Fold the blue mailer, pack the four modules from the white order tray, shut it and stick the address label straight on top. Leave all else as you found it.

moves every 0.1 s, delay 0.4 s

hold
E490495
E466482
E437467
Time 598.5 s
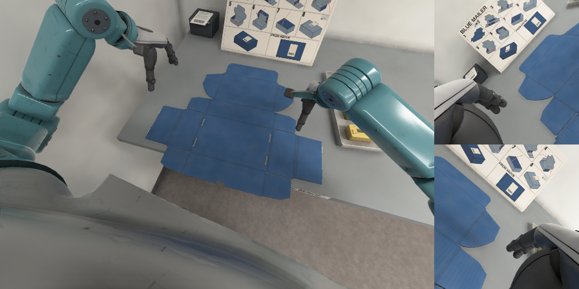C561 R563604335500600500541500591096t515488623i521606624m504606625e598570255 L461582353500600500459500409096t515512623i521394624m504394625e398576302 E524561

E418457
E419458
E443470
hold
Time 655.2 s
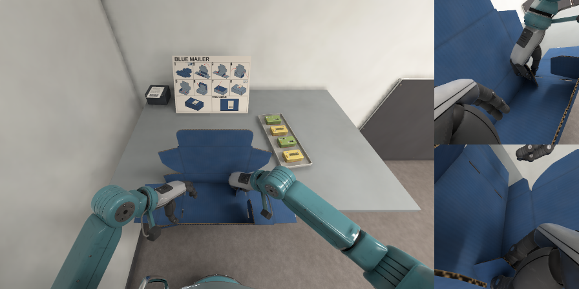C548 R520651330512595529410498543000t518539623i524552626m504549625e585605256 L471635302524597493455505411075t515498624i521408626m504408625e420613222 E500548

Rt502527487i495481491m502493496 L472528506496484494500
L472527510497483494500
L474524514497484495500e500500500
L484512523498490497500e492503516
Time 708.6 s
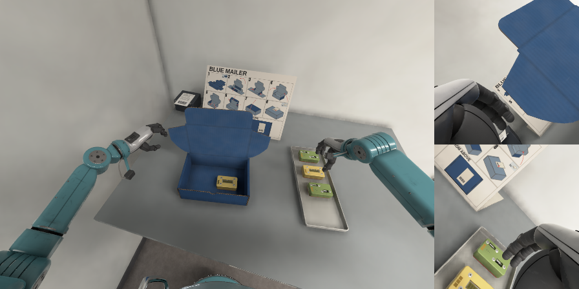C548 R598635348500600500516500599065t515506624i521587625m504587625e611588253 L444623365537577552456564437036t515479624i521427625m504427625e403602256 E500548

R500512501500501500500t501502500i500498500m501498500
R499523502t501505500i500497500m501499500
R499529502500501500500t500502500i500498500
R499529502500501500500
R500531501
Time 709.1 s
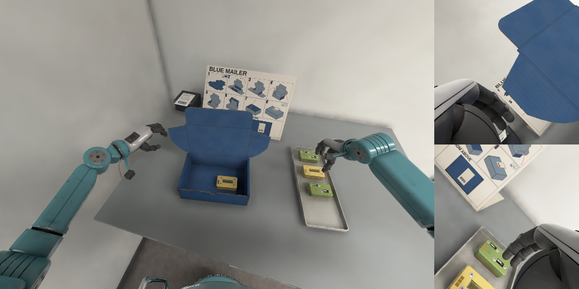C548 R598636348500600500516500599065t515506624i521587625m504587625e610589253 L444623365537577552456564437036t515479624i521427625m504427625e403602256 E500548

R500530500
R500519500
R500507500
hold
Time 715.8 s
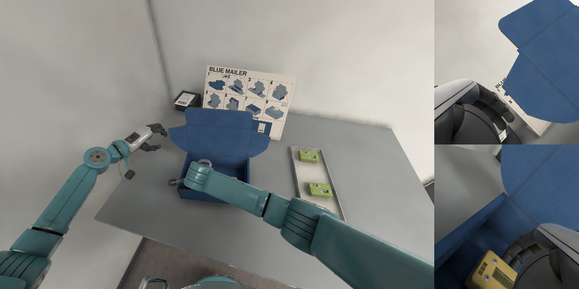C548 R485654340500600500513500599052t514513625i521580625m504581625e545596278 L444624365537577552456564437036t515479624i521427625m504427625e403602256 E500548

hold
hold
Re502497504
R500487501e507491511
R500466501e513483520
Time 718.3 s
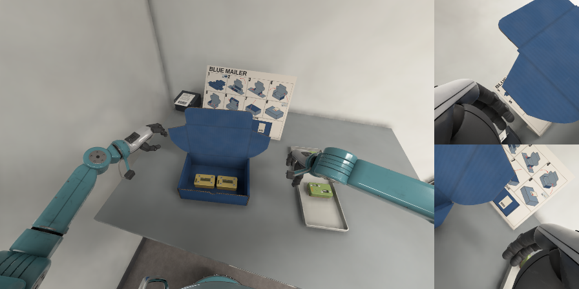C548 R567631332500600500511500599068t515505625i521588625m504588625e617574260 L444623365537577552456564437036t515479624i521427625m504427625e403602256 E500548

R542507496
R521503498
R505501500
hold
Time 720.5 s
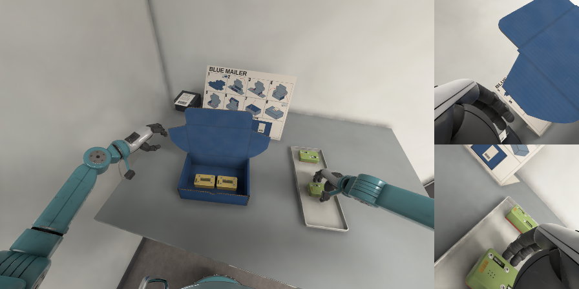C548 R597655329500600500515500599066t515506625i521587625m504587626e624571248 L444623365537577552456564437036t515479624i521427625m504427625e403602256 E500548

Rt500504500i500495500m500495500
Rt500504500i500495500m500495500
Rt500504500i500495500m500494500
Rt500503500i500498500m500499500
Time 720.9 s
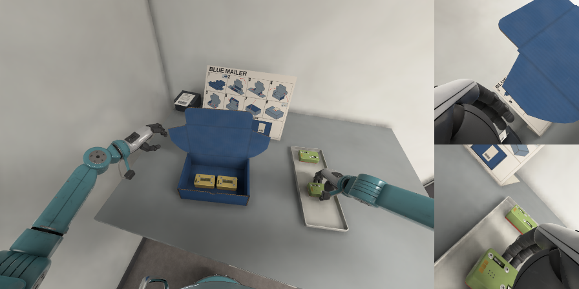C548 R597655329500600500515500599054t515511625i521580625m504580626e624571248 L444623365537577552456564437036t515479624i521427625m504427625e403602256 E500548

Rt501511499i499494499m500498499
Rt501519497i499490498m500495498
Rt501521496i499488497m500494498
Rt501522496i500486497m500491498
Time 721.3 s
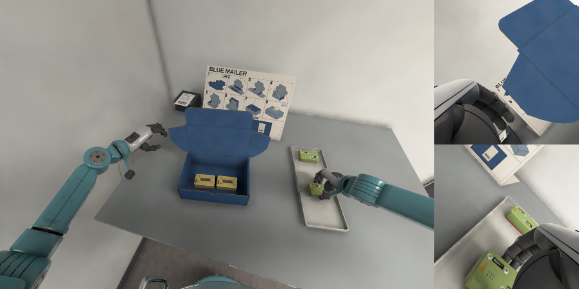C548 R597655329500600500515500599046t515513625i521575626m504576626e624571248 L444624365537577552456564437036t515479624i521427625m504427625e403602256 E500548

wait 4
R500501500
hold
R500494500
R500483500
R489476502501500499500
R468478503502499499500
R452481504503499499500
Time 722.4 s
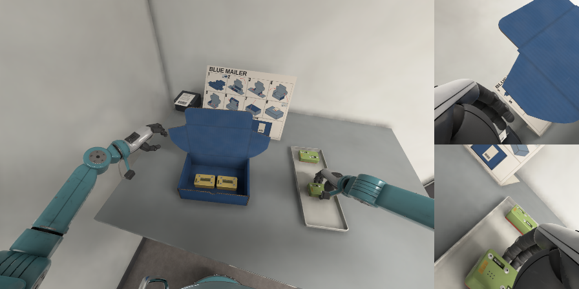C548 R597655329500600500515500599044t515515624i521574625m504575625e624571248 L444623365537577552456564437036t515479624i521427625m504427625e403602256 E500548

R447482504503499499500
R447482503502499498500
R447482503502499498500e481518521
R446482503502499499500e478518523
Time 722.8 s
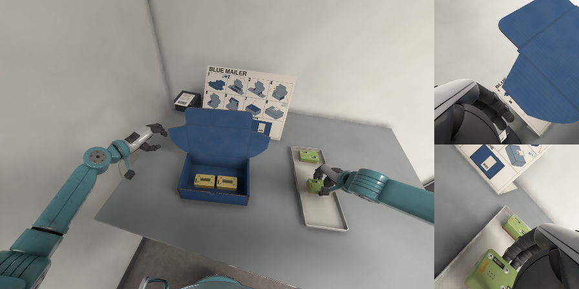C548 R591648329501600501515499599044t515515624i521574625m504575626e624569249 L444623365537577552456564437036t515479624i521427625m504427625e403602256 E500548

R446483501502499500500e474519524
R446485501e470521524
R446487501501500500500e465520525
R445489502e460519526
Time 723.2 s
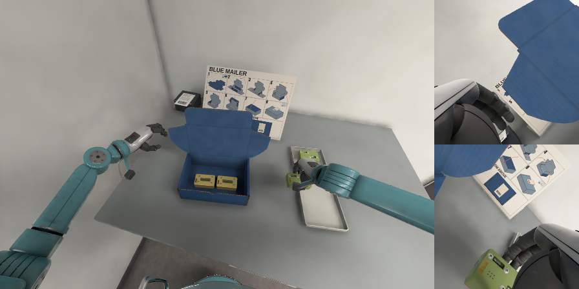C548 R569640331503600505513495599044t515515624i521574625m504575626e618577256 L444623365537577552456564437036t515479624i521427625m504427625e403602256 E500548

R445492502e457517525
R445496503e454515524
R445499504499500500500e451512521
R445503505499500501500e450510518
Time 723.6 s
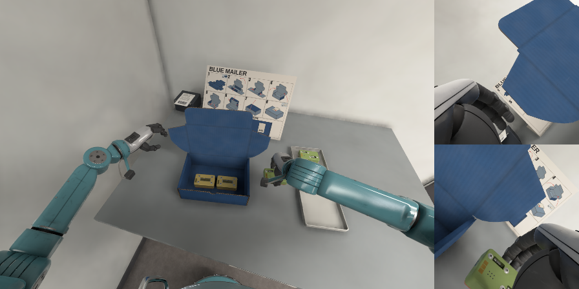C548 R544633332503600507513492599044t515515624i521574625m504575626e601587268 L444624365537577552456564437036t515479624i521427625m504427625e403602256 E500548

R445507506498500501500e450507515
R447510507498500501500e449504513
R447512509498500502500e449501510
R448516510497500502500e449499507
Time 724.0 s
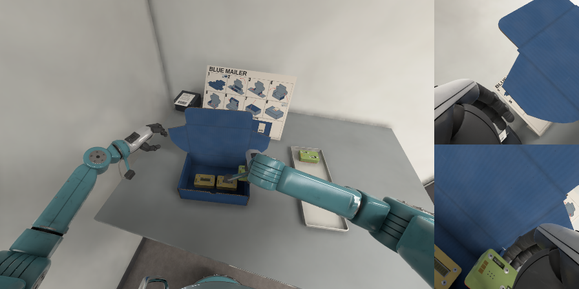C548 R521632334503600506513493599044t515515624i521574625m504575626e581593278 L444624365537577552456564437036t515479624i521427625m504427625e403602256 E500548

R449519511497500502500e449495506
R461522508e461491507
R480526504499500501500e480493504
R496523502e495497502
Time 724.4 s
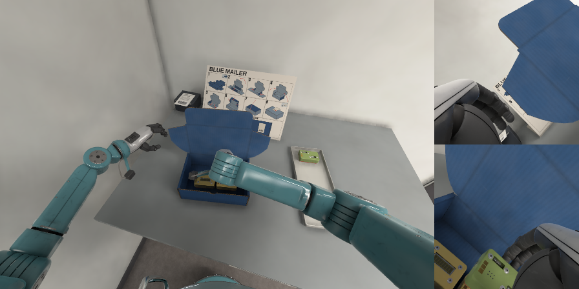C548 R501636337502600503513496599044t515515624i521574625m504575626e565594282 L444624365537577552456564437036t515479624i521427625m504427625e403602256 E500548

R501513500e501499501
R501503500e503500500
R501500500
hold
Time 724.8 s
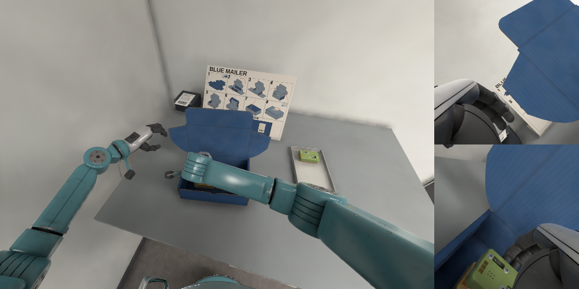C548 R485645340501600500514500599044t515515624i521574625m504575626e549591284 L444624365537577552456564437036t515479624i521427625m504427625e403602256 E500548

Rt500516497i500489498m500494498
Rt500505500i500496500m500498500
Rt500499500i500501500m500501500e501496503
Rt500499500i500502500m500501500
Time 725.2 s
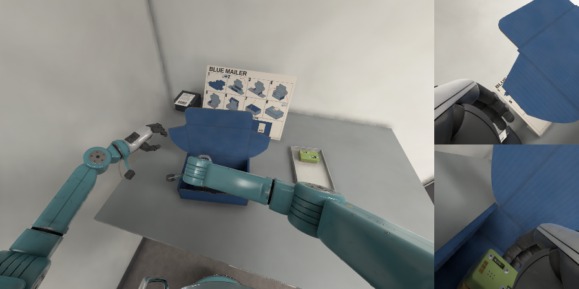C548 R485648340500600500514500599044t515515624i521574625m504575626e549590285 L444623365537577552456564437036t515479624i521427625m504427625e403602256 E500548

Rt500499500i500502500m500502500
Rt500498500i500502500m500502500
Rt500495500i500506500m500507500
Rt500492500i500510500m500510500
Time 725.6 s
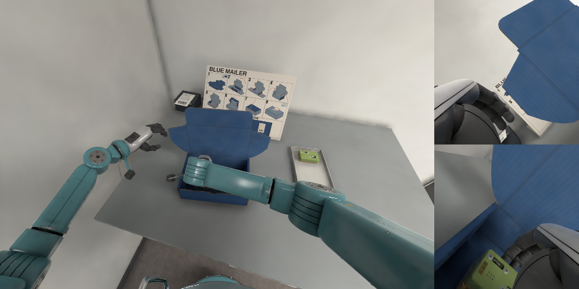C548 R485648340500600500513500599047t515513625i521575626m504576626e549590285 L444624365537577552456564437036t515479624i521427625m504427625e403602256 E500548

Rt500495500
hold
hold
hold
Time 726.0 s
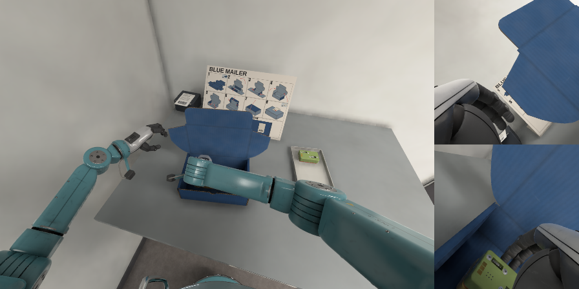C548 R485648340500600500513500599056t515509625i521580626m504581626e549590285 L444624365537577552456564437036t515479624i521427625m504427625e403602256 E500548

R500496500
R500477500
R503460499
R522467495e528494508
R542485490499499500500e547500501
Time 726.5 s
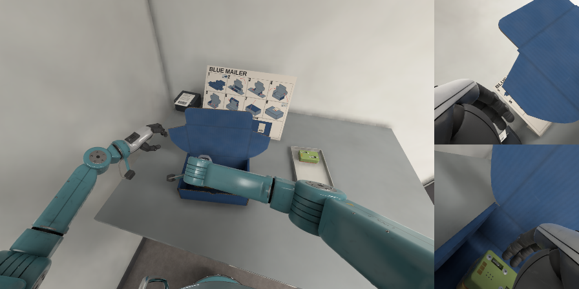C548 R485648340500600500513500599066t515506625i522587626m504587626e549590285 L444624365537577552456564437036t515479624i521427625m504427625e403602256 E500548

R554494488498499501500e556503495
R555496488498499501500e556501490
R555497490e554498487
R555497492498500500500e552494485
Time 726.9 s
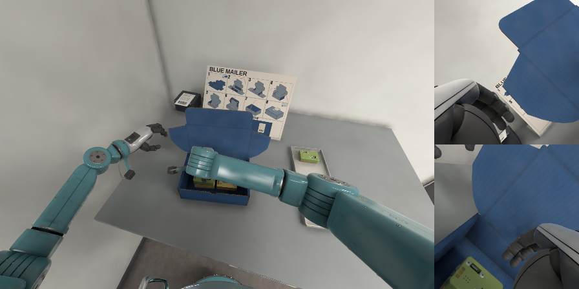C548 R491636338500600500513500599066t515506625i522587626m504587626e555587288 L445624365537577552456564437036t515479624i521427625m504427625e403602256 E500548

R555497495498500501500e551491483
R555497499e549488481
R555498505e545485481
R554499509500500500500e540483481
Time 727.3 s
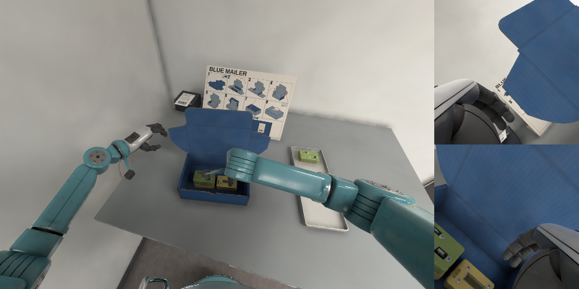C548 R517634333498600498512502599066t515506625i522587626m504587626e583587282 L444624365537577552456564437036t515479624i521427625m504427625e403602256 E500548

R553500515501501500500e534483482
R552500519502502500500e528484484
R550501523502502500500e522485487
R548502525503501499500e518486490
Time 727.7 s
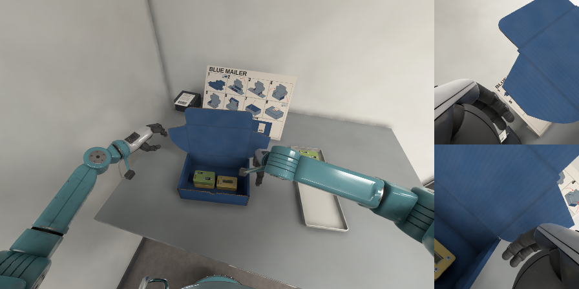C548 R537633334497600497512503599066t515506625i521587626m504587626e598583276 L444624365537577552456564437036t515479624i521427625m504427625e403602256 E500548

R547502528503501499500
R547502528503501499500
R547502529504502499500
R546503529504502499500
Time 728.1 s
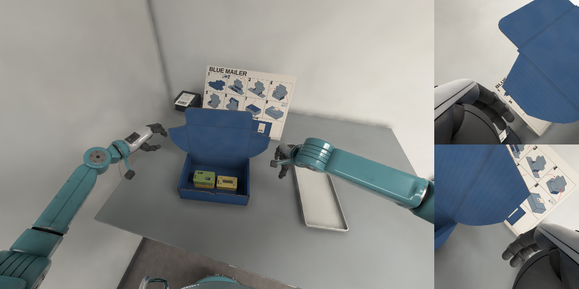C548 R560633343497600501514500599066t515506625i521587626m504587626e612575269 L444624365537577552456564437036t515479624i521427625m504427625e403602256 E500548

R545503530504502498500
R545502531504502498500
R545503531505501498500
R542503528505501498500
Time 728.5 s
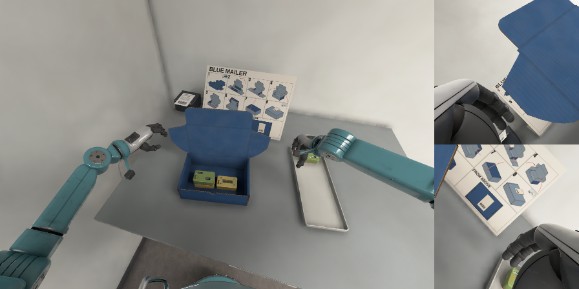C548 R578634354499600505515496599066t515506625i521587626m504587626e614572267 L444623365537577552456564437036t515479624i521427625m504427625e403602256 E500548

R526502517
R510500507
hold
hold
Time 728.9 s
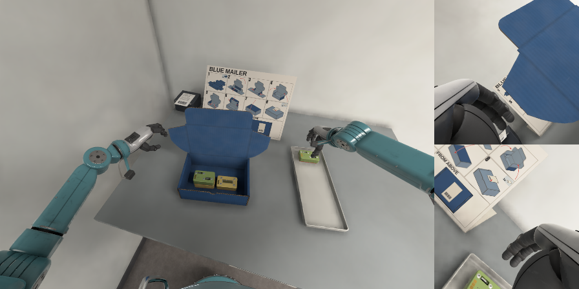C548 R597635367501599510517490598066t515506625i521587626m504587626e613571270 L444624365537577552456564437036t515479624i521427625m504427625e403602256 E500548

hold
hold
hold
R499501499
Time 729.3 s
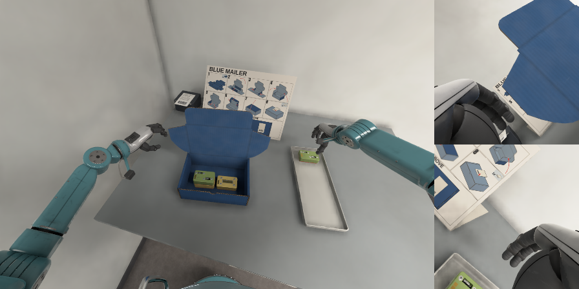C548 R602635370502599512518488598066t515506625i521587626m504587626e612571272 L444623365537577552456564437036t515479624i521427625m504427625e403602256 E500548

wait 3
R500512500500501500500t500501500m500499500
R500525500t501506500i499497500m500498499e491508505
R500532500500501500500t500502500i500499500
R501531501t500504500i500498500m500498500
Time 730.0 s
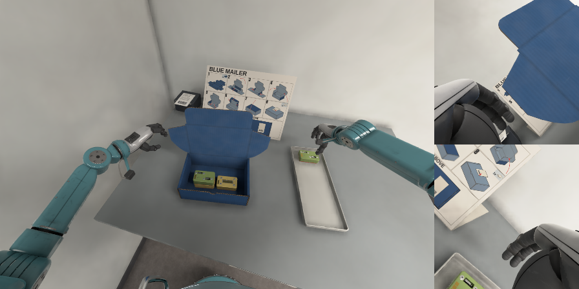C548 R602636370502599512518488598066t515506625i521587626m504587626e612571271 L444624365537577552456564437036t515479624i521427625m504427625e403602256 E500548

R500532500t500499500
R500530500
R500520500t500499500
hold
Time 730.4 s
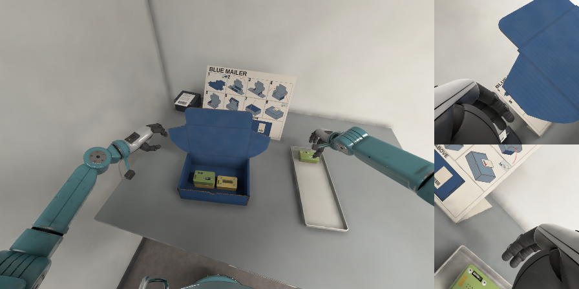C548 R602644370502599512519488597061t515509625i521585626m504585625e609574273 L444624365537577552456564437036t515479624i521427625m504427625e403602256 E500548

Rm500501500
hold
hold
hold
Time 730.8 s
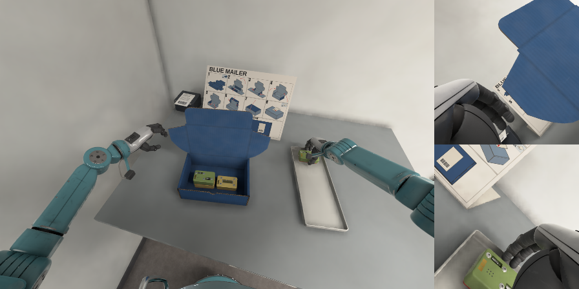C548 R602656370502599512519488597060t515509625i521584626m504584625e603579275 L444624365537577552456564437036t515479624i521427625m504427625e403602256 E500548

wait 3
Rt500504500i500496500m500495500
hold
Rt500504500i500495500m500495500
Rt500504500i500495500m500495500
Rt500504500i500495500m500495500
Rt500504500i500494500m500495500
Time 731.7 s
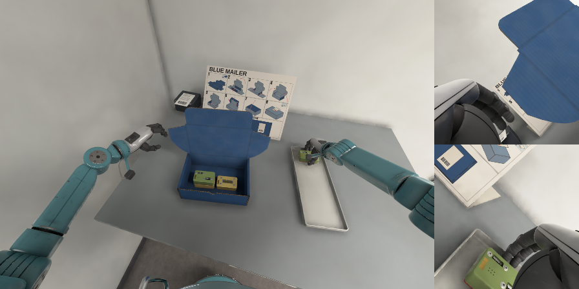C548 R602656370502599512519488597059t515509625i521583626m504584625e603579275 L444624365537577552456564437036t515479624i521427625m504427625e403602256 E500548

Rt500500499i500499500m500499500
Rt500508499i500496499m500498499
Rt501516498i500491498m500496499
Rt501521497i499488498m500494499
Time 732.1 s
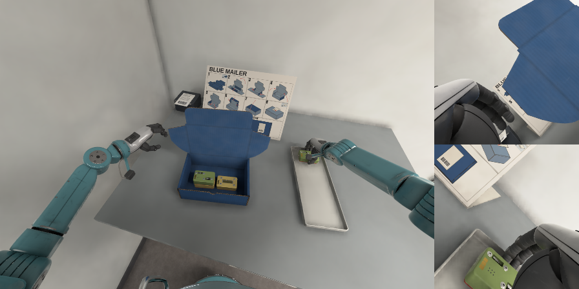C548 R602656370502599512519488597048t515514625i521577626m504578626e603579275 L444624365537577552456564437036t515479624i521427625m504427625e403602256 E500548

Rm500494499
Rt501521496i499486497m501492498
hold
hold
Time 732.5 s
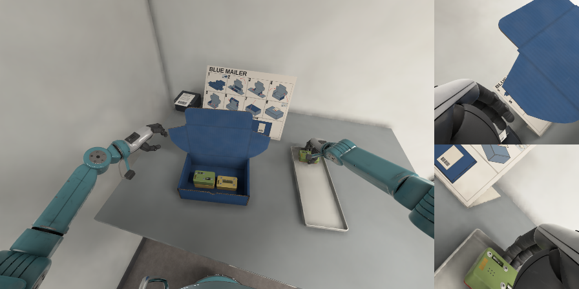C548 R602656370502599512519488597045t515515624i521575625m504576625e603579275 L444624365537577552456564437036t515479624i521427625m504427625e403602256 E500548

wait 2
R501494500
R501483500
R491478492502499500500
R475484478507498500500
R463489469509497500500
R458488468509497500500
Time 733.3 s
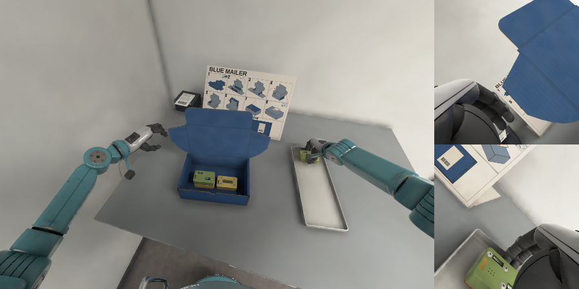C548 R602655370502599512519488597045t515516624i521575625m504576625e603579275 L444624365537577552456564437036t515479624i521427625m504427625e403602256 E500548

R457485470507497499500e510506478
R457484472505497499500
R456482474503498499500
R456482476502499499500
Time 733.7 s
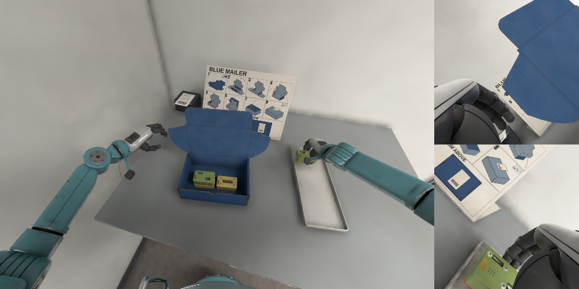C548 R593648363502598520517480597044t515516624i521575625m504576625e611580265 L444624365537577552456564437036t515479624i521427625m504427625e403602256 E500548

R455482477501499499500
R454482479500499498500
R453482480498499498500e483511512
R452483482497500499500e478511516
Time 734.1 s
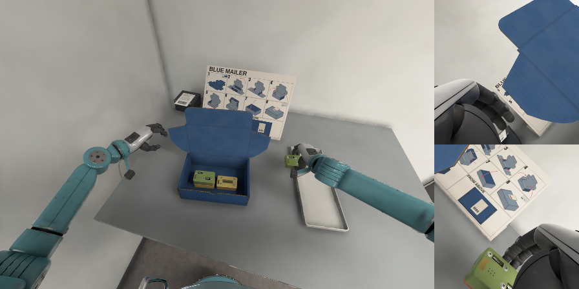C548 R575641351503596528513472595044t515516624i521575625m504576625e613582258 L444623365537577552456564437036t515479624i521427625m504427625e403602256 E500548

R451486484496500499500e472514518
R450488486496500499500e466516520
R449493488495501499500e461516520
R448498491495501500500e456515520
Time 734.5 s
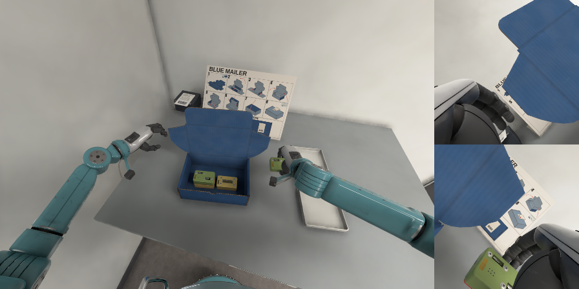C548 R556633342505596528511471595044t515516624i521575625m504576625e608587259 L444623365537577552456564437036t515479624i521427625m504427625e403602256 E500548

R449507495494501501500e454514517
R452517499494500501500e455512512
R456526503495500502500e460510507
R462534506496500504500e465508503
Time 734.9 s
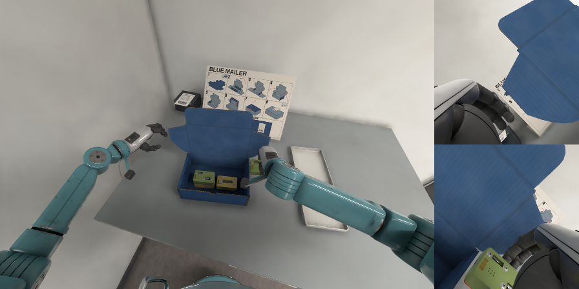C548 R535628336506597523512477597044t515516624i521575625m504576625e595593267 L444624365537577552456564437036t515479624i521427625m504427625e403602256 E500548

R474537506497500504500t503521496i500487498m499492498e475507499
R488535503e487506495
R498526501
R501513500
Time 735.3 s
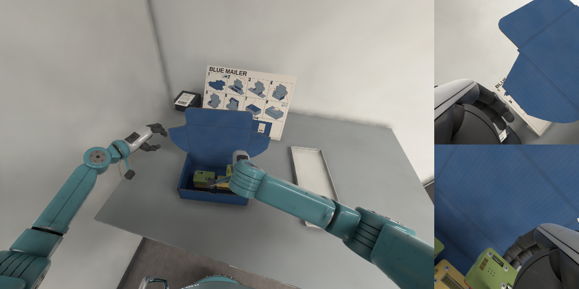C548 R515635335505599515513485598044t515516624i521575625m504576625e576598273 L444624365537577552456564437036t515479624i521427625m504427625e403602256 E500548

hold
Rt500521496m501493498
hold
Rt500516498i500490499m500495499 Lt500498500i500502500m500503500
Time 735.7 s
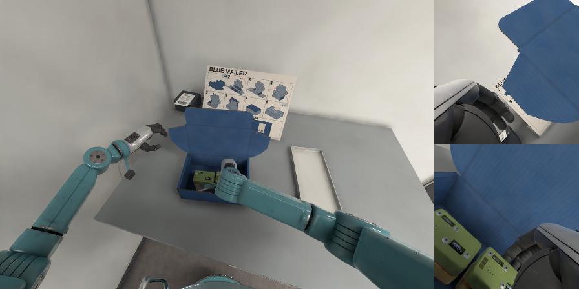C548 R508648337502599512513488598044t516516624i521575625m503576625e569601272 L444624365537577552456564437036t515479624i521427625m504427625e403602256 E500548

Rt500505500i500497500m500498500 Lt500496500i500504500m500505500
Rt500499500i500501500m499500500 Lt500496500i500504500m500505500
R500501500i500501500m500501500 Lt500496500i500504500
Rt500499500i500502500m500502500 Li500501500
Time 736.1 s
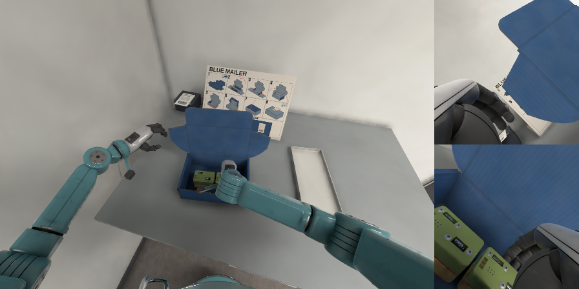C548 R508649337502599512513488598044t516516624i521575625m504576625e569601272 L444624365537577552456564437036t515479624i521427625m504427625e403602256 E500548

Rt500498500i500502500m500503500 Lt500492498i500505499m500503499
Rt500495500i500506500m500506500 Lt500499500i500501500m500501500
Rt500492500i500509500m500509500 Lt500495499i500504499m500502499
Rt500494500 Lt500503501i500499501m500499500
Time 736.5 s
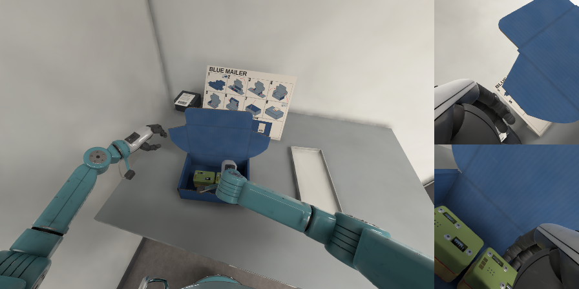C548 R508649337501599512513488598048t516514625i521577626m503577626e569601272 L444624365537577552456564437027t515474624i521432625m504433625e403602256 E500548

Rt499497500m501504500 Lt500502501
hold
hold
R500499500
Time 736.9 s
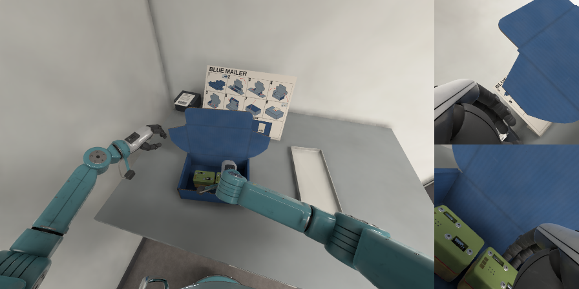C548 R508649337501599512513488598059t516509625i521583626m503583626e569601272 L444624365537577552456564437021t515471624i521435625m504435625e403602256 E500548

R500490500
R501481500
R501476501
R501473500500500501500
R507465497499501507500e515494504
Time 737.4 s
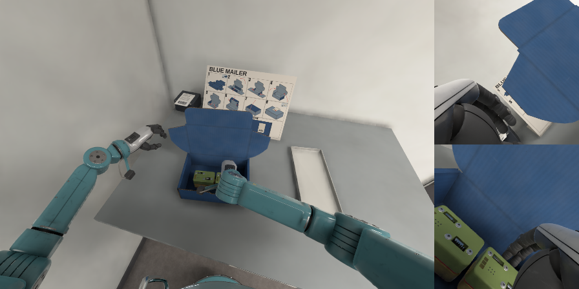C548 R507649337502599512513488598066t515506625i521587626m504587626e569601272 L444624365537577552456564437024t515473625i521434626m504434625e403602256 E500548

R514457494499501514500e528494499 L501497502501500500500
R521454494499501517500e535493494 L507485511503500500500
R526455494499501518500e537492491 L513471519504499501500
R530458496499501518500 L518462520504499501500
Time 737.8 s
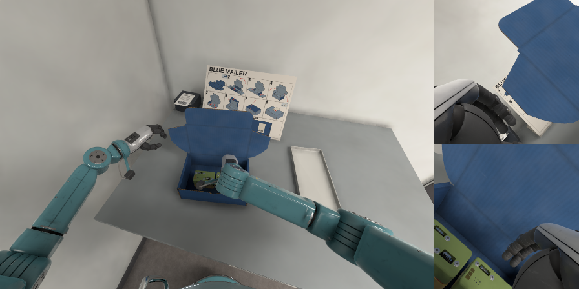C548 R508640337501599512513488598066t515506625i521587626m504587626e570600273 L444624365537577552456564437024t515473625i521434626m504434625e403602256 E500548

R534461498499500518500 L520459516503500501500
R539465500500500518500 L523458512e510494520
R543470502501499518500 L524457509501501500500e513495520
R545477506501499518500 L526458507e515495520
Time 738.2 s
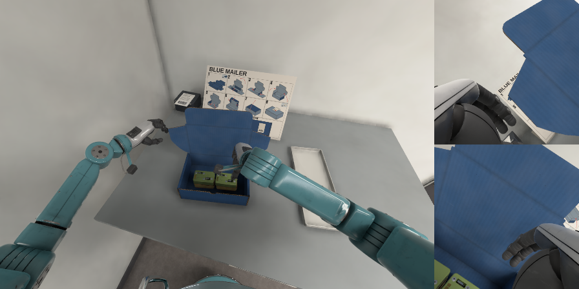C548 R516619334476596512517493598066t515506625i521587626m504587626e588596270 L448616370536575556456566439024t515473625i521434626m504434625e404600262 E500548

R545484510502499518500 L528460506e517495520
R541493515502500518500 L530462504501500499500e520496519
R535500518502500518500 L532463501e523497517
R527507521503501518500 L535466498502498497500
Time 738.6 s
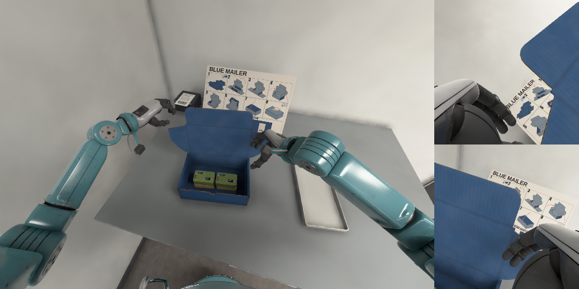C548 R530606334454588512518496598066t515506625i521587626m504587626e602591262 L456600375537574557455568441024t515473625i521434626m504434625e407598268 E500548

R519513523503502519500 L539472496503496496500
R510518525502502519500 L542483492505494494500e531509499
R503519524502502517500 L541492489506493493500e526511492
R500512516501502510500 L526498492505495495500e516509492
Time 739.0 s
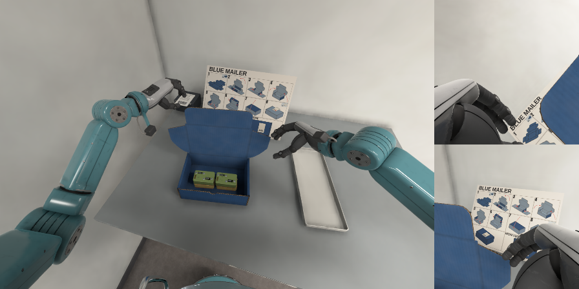C548 R546602339433573513518498598066t515506625i521587626m504587626e616583251 L469584376537573558456568442024t515473625i521434626m504434625e415596276 E500548

L510500497e506504496
hold
R499500500
hold
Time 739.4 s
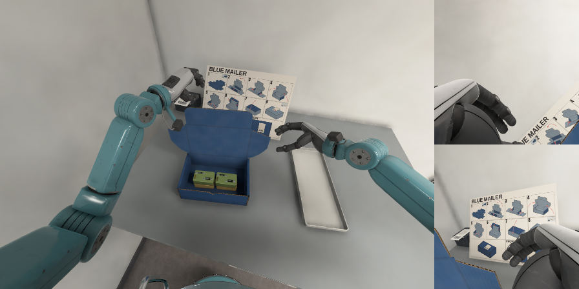C548 R550607349417553518520500598066t515506625i521587626m504587626e614585250 L486575373538566565466575443024t515473625i521434626m504434625e428599276 E500548

hold
Rt500502500i500499500m500497500 L498506491e493504492
Rt500508500i500493500m500492500 L497511481501500499500e485508484
Rt500511500i500490500m500488500 L497512474e482510479
